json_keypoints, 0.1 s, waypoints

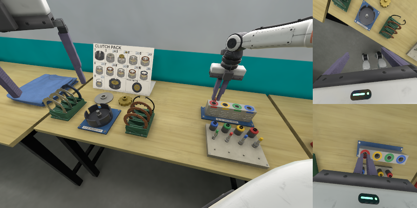R 465 -517 123, 0 0 -100, -62 -78 0, 13. L 493 87 350, 0 0 -100, 0 -100 0, 128. Base. Camera 146 -36 516, 68 -32 -66, -43 -91 0
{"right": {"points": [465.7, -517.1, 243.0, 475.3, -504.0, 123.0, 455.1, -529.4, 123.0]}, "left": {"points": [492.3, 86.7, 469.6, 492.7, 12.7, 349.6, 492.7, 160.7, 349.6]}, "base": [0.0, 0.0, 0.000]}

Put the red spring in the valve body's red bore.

{"right": {"points": [464.9, -517.4, 240.0, 473.7, -505.7, 120.1, 456.1, -528.1, 120.0]}, "left": {"points": [492.4, 87.7, 470.1, 492.7, 13.7, 350.2, 492.7, 161.7, 350.1]}, "base": [-0.1, 0.4, -0.001]}
